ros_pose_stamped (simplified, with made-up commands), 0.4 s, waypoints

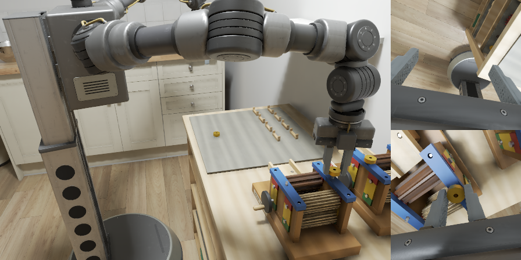R 538 -616 166, 0 0 -100, 86 -52 0, 26. L 552 310 220, 0 0 -100, 0 -100 0, 110. Base. Camera 68 -1049 575, 27 85 -46, 95 -32 -5
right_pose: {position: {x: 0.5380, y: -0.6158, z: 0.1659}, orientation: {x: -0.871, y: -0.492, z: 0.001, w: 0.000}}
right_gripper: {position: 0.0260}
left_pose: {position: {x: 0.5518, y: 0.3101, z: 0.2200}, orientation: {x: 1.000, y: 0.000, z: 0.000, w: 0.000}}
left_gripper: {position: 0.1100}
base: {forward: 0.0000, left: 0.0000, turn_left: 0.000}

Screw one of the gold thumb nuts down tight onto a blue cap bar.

right_pose: {position: {x: 0.5380, y: -0.6158, z: 0.1599}, orientation: {x: -0.871, y: -0.492, z: 0.001, w: 0.000}}
right_gripper: {position: 0.0006}
left_pose: {position: {x: 0.5515, y: 0.3101, z: 0.2197}, orientation: {x: 1.000, y: 0.000, z: 0.000, w: 0.000}}
